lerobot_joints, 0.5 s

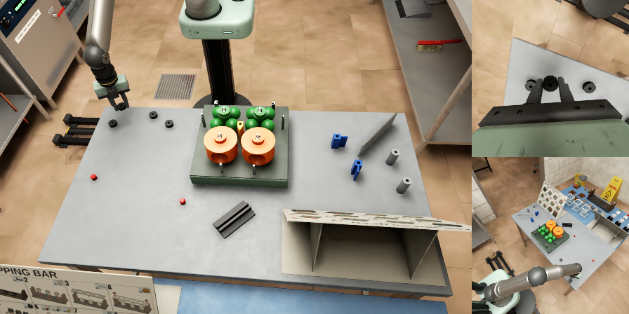R joints 33 47 12 89 -13 45 -40, 572 -241 59, 0 -1 -100, -42 91 -1, 31. Torso joints 579. Base. Camera 1370 330 912, -56 -11 -82, -10 99 -7
{"j1.pos": 32.5, "j2.pos": 47.3, "j3.pos": 12.1, "j4.pos": 88.7, "j5.pos": -12.9, "j6.pos": 44.9, "j7.pos": -40.0, "grip.pos": 28, "t1.pos": 579.5, "forward.pos": 0.0, "left.pos": 0.0, "turn_left.pos": 0.0}

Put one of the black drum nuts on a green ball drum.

{"j1.pos": 23.5, "j2.pos": 42.3, "j3.pos": 17.8, "j4.pos": 91.1, "j5.pos": -16.0, "j6.pos": 49.0, "j7.pos": -45.0, "grip.pos": 18, "t1.pos": 579.5, "forward.pos": 0.0, "left.pos": 0.2, "turn_left.pos": 0.0}
